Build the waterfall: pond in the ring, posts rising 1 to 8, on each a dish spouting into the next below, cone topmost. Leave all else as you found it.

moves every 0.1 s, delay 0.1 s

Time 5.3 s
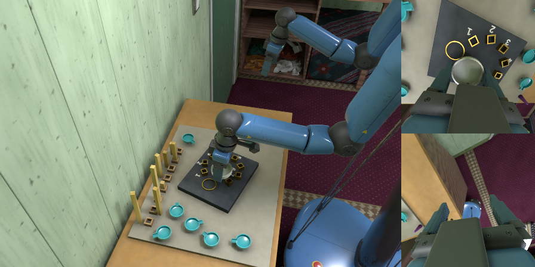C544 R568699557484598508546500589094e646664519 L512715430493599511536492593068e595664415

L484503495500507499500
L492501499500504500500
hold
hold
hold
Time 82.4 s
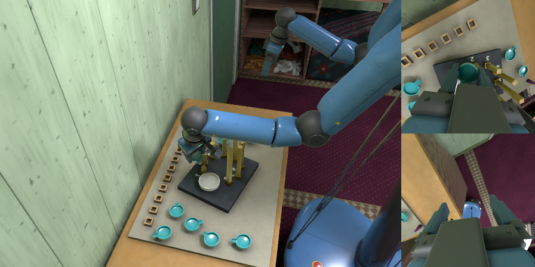C544 R568699557484598508546500589094e646664519 L494709441498594534581482556043e574656417

L511503486503506498500
L507502494
hold
hold
hold
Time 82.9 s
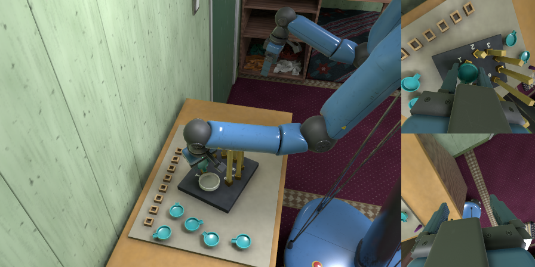C544 R568699557485598508546500589094e646664519 L498710435502593537584478550043e577657413

L501506502500501500500
L502512504
L503511505
L503506505
L504503505
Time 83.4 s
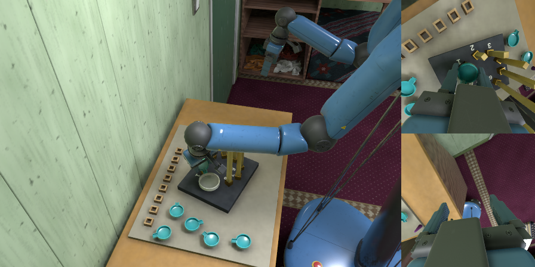C544 R568699557485598508546500589094e646664519 L498714437502593537584478549043e577658414

L503502505499499500500
L502503504493500503500
L501504502488500507500
L501505500486500508500
L500506499486500507500
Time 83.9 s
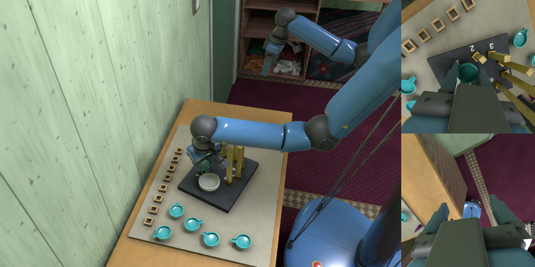C544 R567699557485598508546500589094e646664519 L499716439496597525585490552043e580659416

L500504500491500505500
L500501500
hold
hold
hold
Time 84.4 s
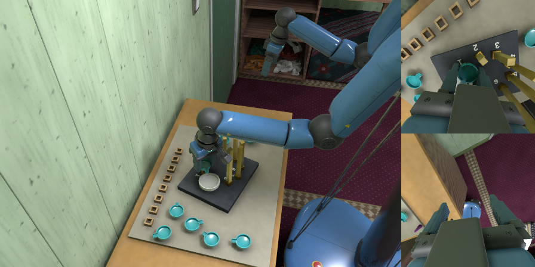C544 R568699557485598508546500589094e646664519 L499717439491599514585500552043e584660418

hold
L500501500500500500510
hold
hold
hold
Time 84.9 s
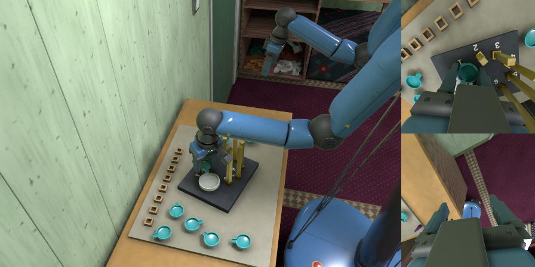C544 R568699557484598508546500589094e646664519 L499717439491599514585500552052e584660418

L500498500
L500492500
L500485501500500500507
L498477505500498500500
L496472512500497500500
